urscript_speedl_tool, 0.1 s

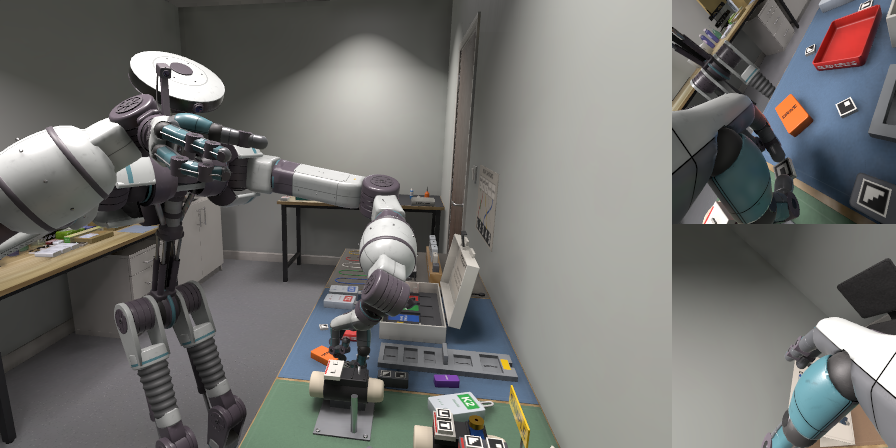R -136 32 604, 97 18 -15, -18 13 -98, 119, tips 21 -14 152, 30 130 154, 6 130 155. L 27 576 947, -10 99 -11, 67 -1 -74, 10, tips 24 -36 134, 26 -76 136, 9 -56 79. Base. Camera 626, 0 22 97, 100 0 0

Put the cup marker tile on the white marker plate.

speedl(in_tool([0.000, 0.000, 0.000, 0.00, 0.00, 0.00]), a=5) # right
rq_move(0) # right
set_thumb([0.000, 0.000, 0.000]) # right
set_index([0.000, 0.000, 0.000]) # right
set_middle([0.000, 0.000, 0.000]) # right
speedl(in_tool([-0.055, 0.023, -0.107, -0.26, 0.33, -0.58]), a=5) # left
rq_move(255) # left
set_thumb([0.000, 0.000, 0.000]) # left
set_index([0.000, 0.000, 0.000]) # left
set_middle([0.000, 0.000, 0.000]) # left
set_base([0.000, 0.000, 0.00])
